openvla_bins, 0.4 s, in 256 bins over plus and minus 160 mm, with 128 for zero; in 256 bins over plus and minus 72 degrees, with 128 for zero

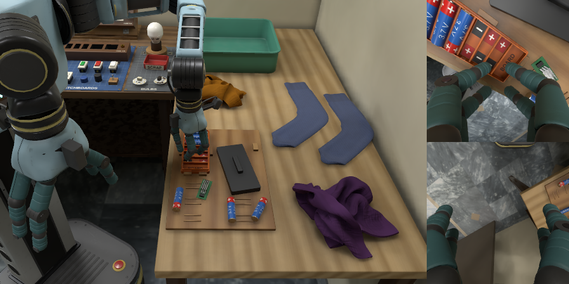R -200 82 506, -3 76 65, 50 -55 67, 112, tips 19 -66 131, 19 66 131, -19 66 131, -19 -66 131. L -60 18 933, -3 76 65, 55 56 -62, 17, tips 19 17 131, 19 -16 132, -19 -17 131, -19 17 131. Base. Camera 691, 3 -76 -65

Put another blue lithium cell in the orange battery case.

128 128 128 128 128 128 255 128 128 128 128 128 128 128 128 128 128 128 128 117 170 79 130 83 90 40 128 128 128 128 128 128 128 128 128 128 128 128 128 128 128
